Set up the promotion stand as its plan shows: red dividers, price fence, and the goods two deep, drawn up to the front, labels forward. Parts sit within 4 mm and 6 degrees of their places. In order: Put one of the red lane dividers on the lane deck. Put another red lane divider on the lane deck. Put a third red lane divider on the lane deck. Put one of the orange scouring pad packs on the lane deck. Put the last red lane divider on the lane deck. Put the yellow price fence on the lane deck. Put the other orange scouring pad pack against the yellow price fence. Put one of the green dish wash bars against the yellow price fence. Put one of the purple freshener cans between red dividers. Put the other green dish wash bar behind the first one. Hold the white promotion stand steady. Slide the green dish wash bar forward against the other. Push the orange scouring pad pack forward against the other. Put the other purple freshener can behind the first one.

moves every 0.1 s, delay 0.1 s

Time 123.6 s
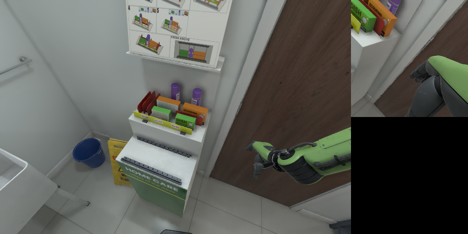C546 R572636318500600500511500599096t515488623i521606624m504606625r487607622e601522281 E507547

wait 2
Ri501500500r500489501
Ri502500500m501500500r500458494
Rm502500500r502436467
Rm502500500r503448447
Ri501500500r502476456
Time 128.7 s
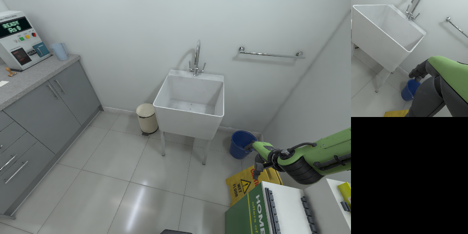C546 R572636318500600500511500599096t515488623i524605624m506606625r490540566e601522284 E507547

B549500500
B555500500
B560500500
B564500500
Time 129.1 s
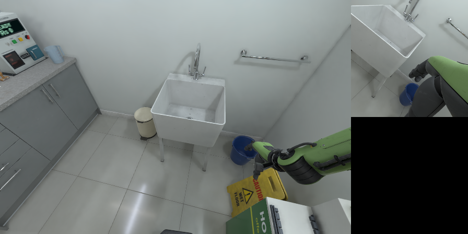C546 R572636318500600500511500599096t515488623i524605624m506606625r490540566e601522282 E507547

B567500500
B569500500
B570500500
R500500500 B570500500
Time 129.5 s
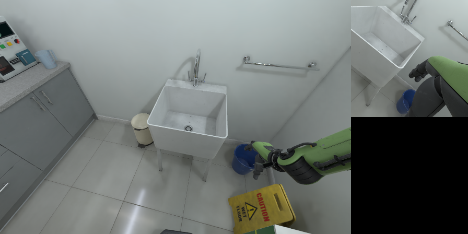C546 R572636318500600500511500599096t515488623i524605624m506606625r490540566e601522285 E507547

B570500499
B567500499
B564500500
B560500500
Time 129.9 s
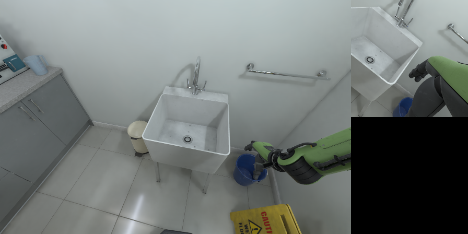C546 R572636317500600500511500599096t515488623i524605624m506606625r490540566e601522284 E507547

B554500500
B548500500
B542500500
B535500500
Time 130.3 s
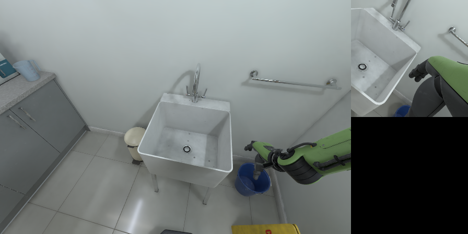C546 R572636317500600500511500599096t515488623i524605624m506606625r490540566e601522283 E507547

B527500500
B519500500
B511500500
B503500498
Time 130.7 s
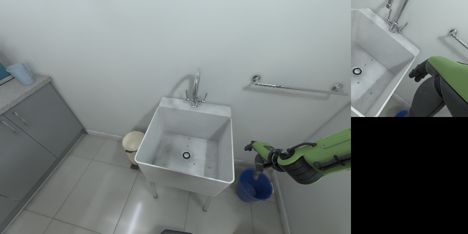C546 R572636317500600500511500599096t515488623i524605624m506606625r490540566e600522281 E507547

B500500492
B499500483
B500500472
R501500500 B500500463
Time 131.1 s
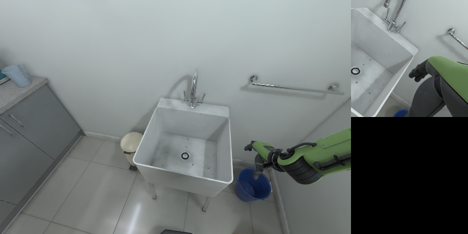C546 R572636318500600500511500599096t515488623i524605624m506606625r490540566e601522281 E507547

B500500455
B500500447
B500500439
R500500499 B500500433
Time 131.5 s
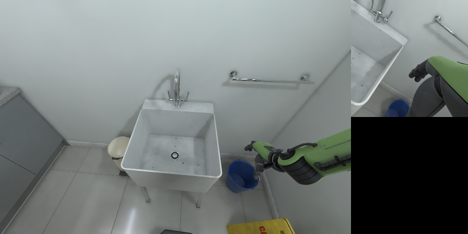C546 R572636317500600500511500599096t515488623i524605624m506606625r490540566e601522280 E507547

B500500428
B500500425
B500500421
R500500499 B500500420
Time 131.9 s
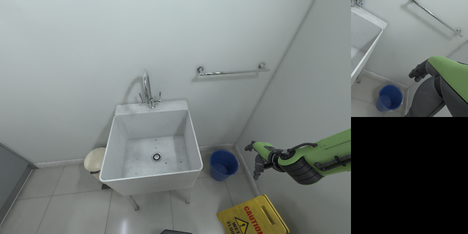C546 R572636317500600500511500599096t515488623i524605624m506606625r490540566e603523277 E507547

B500500419
B500500420
B500500421
B500500424
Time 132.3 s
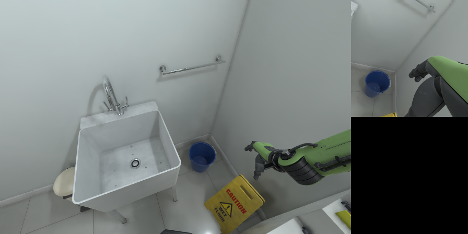C546 R572636317500600500511500599096t515488623i524605624m506606625r490540566e601523281 E507547

B500500429
B500500434
B500500440
B500500448
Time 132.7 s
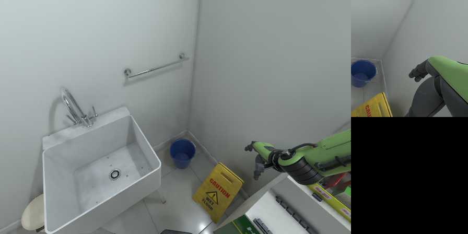C546 R572636317500600500511500599096t515488623i524605624m506606625r490540566e603523278 E507547

R499499501 B500500456
B500500464
B500500474
B500500484
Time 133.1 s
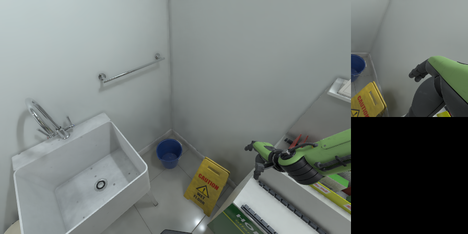C546 R572636317500600500511500599096t515488623i524605624m506606625r490540566e602523280 E507547

R499500501 B500500493
hold
hold
B500500500 E494500
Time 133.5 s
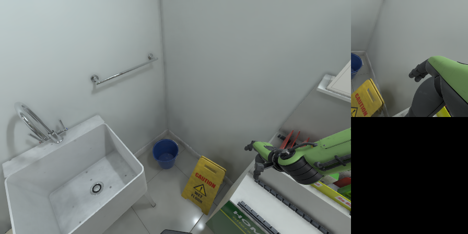C546 R572636318500600500511500599096t515488623i524605624m506606625r490540566e601522281 E507547

E475500
E446501
E413502
E383502
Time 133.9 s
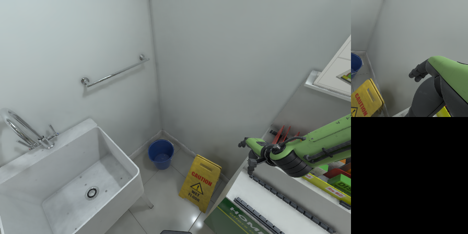C546 R560636327500600500498500600096t515488623i524605624m506606625r490540566e593522294 E499547

E363503
E353503
E355503
E369502
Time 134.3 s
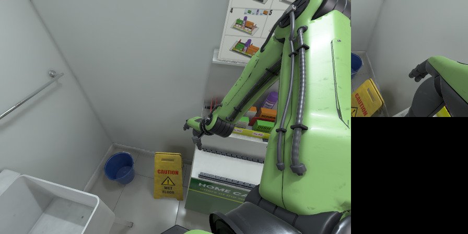C547 R506635346500600500450500587096t515488623i524605624m506606625r490540566e551522333 E470547

E394502
E427501
hold
hold
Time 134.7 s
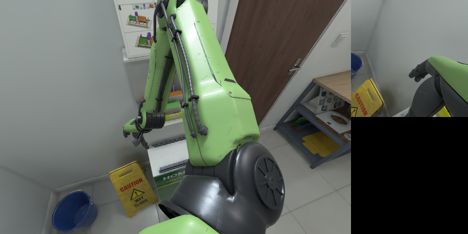C548 R448635335500600500413500550096t515488623i524605624m506606625r490540566e493522347 E440548

hold
hold
hold
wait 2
R496502512503495498500t500507501i500490501m500493500
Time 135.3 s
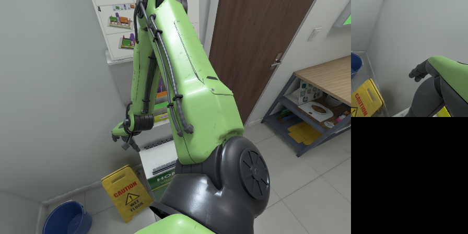C548 R445635334500600500412500547096t515488623i524605624m506606625r490540566e489522347 E438548

R492504525505490497500t500512501i500485501m500488500
R489504537507485495500t500512501i500486500m500488500
R488502545509482494500t500513500i500489500m500488500
R489498548510481495500t500513500i500488500m500488500
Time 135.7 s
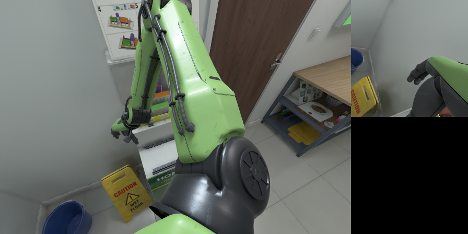C548 R441637346505599509405502531077t515500624i524590625m506594625r490540566e493523349 E438548

R491495549510481495500t500513500i500487500m500488500
R493491548510481495500t500513500i500488500m500488500
R495488548510481496500t500511500i500488500m500488500
R496484547510481496500t500510500i500488500m500488500
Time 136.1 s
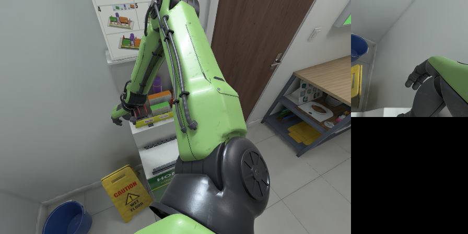C548 R437634368507596525400507503047t515515624i524575625m506579625r490540566e498524350 E438548

R497481545510482496500t500509500i500495500m500488500
R498479541509483497500t500509500i500495500m500495500
R499478536508484497500t500503500i500497500m500495500
R499481528507488498500t500504500m500496500
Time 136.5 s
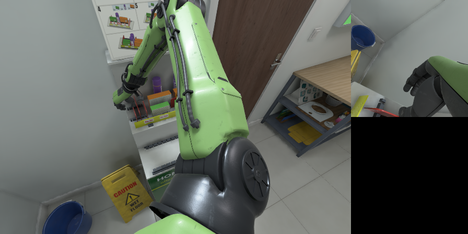C548 R436627386504592538403513480027t515525624i524567625m506567625r490540566e500524350 E438548

R499485519505492499500t500503499i500498499m500497499
R499492509502495499500t501515496i499493498m500493497r500500498
R500497503t500503499i500498499m500498499r501500500
Rt501509498i499495499m500495499r500500498
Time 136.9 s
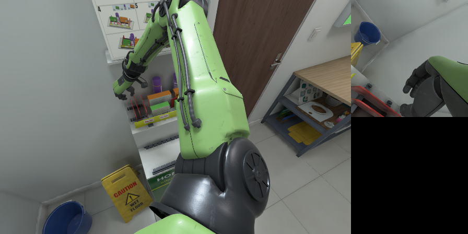C548 R436620395500589545407517467012t515535623i523561624m506562624r490540565e500524350 E438548

Rt500493502i501504501m500503502r500500501
Rt500495502
R500502500501501500500
R501502500
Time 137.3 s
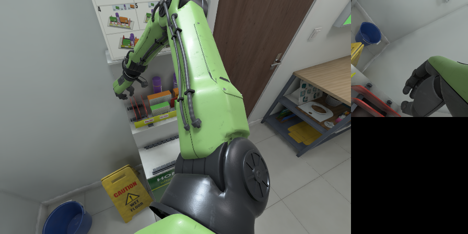C548 R436620395500589545407517468017t515531624i524563625m506563625r490540566e500524350 E438548

R501501499
hold
hold
hold
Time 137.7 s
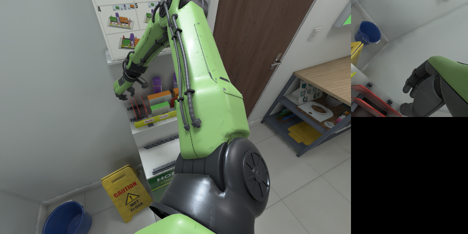C548 R436620395500589546407517468019t515530625i524564625m506564625r490540566e501524350 E438548

R500502500
R500508500e500508500
R500515500e501516500
R499522500e499521500
R499527500e497523500
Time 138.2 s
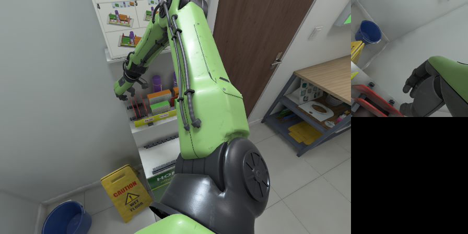C548 R437621395501589546407517469019t515530625i524564625m506564625r490540566e500526351 E438548

R499526500e498523500
R499525500e499523500
R499523500e500522500
R500522500e501522500
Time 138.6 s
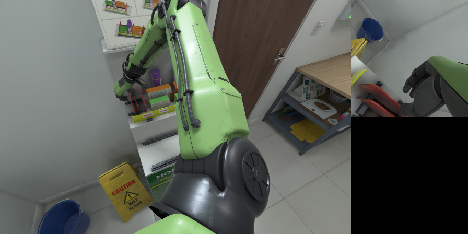C548 R437622395502589546407518469019t515530625i524564625m506564625r490540566e500526350 E438548

R499522500e501522500
R499520500e502521500
R499514500e504517500
hold
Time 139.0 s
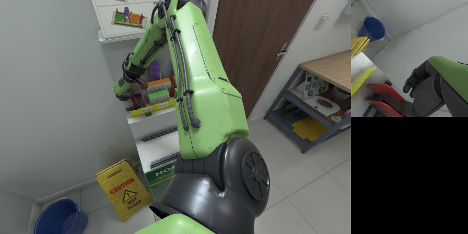C548 R436621395501589546407518469019t515530625i524564625m506564625r490540566e500524350 E438548

hold
hold
hold
hold
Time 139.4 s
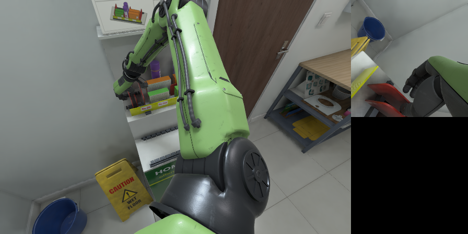C548 R436621395501589546407517468019t515530625i524564625m506564625r490540566e501524350 E438548

Rt500506500i500496500m500495500
hold
Rt500506500i500496500m500495500
Rt500505500i500496500m500495500
Rt500505500i500496500m500495500
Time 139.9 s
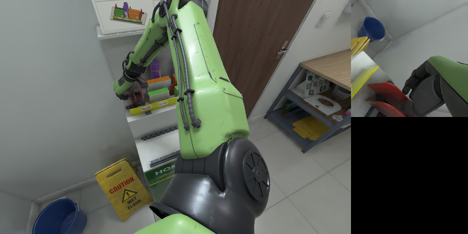C548 R436621395501589546407517468009t515535625i524560625m506559625r490540566e501524350 E438548

Rt500505500i500496500m500495500
Rt500505500i500495501m500494500
Rt500500499i500496500m500499499
Rt500502499i499496500m500498499
